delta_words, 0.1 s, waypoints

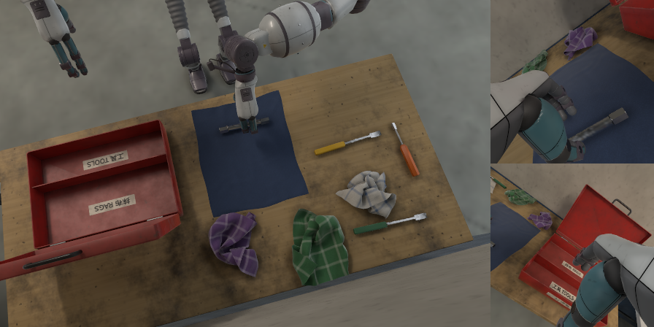R -498 848 595, 0 100 0, 31 0 -95, 119, tips 21 -14 152, 30 130 154, 6 130 155. L -40 1157 516, 0 100 -1, -22 1 98, 50, tips 21 -23 153, 30 -93 155, 6 -93 154. Base. Camera 2020, -3 96 29, 100 4 0

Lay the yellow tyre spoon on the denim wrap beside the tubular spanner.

R right 0 L right 9 up 11 near 2 tipaway 0 open 1t500500500i500500500m500500500 B500500500
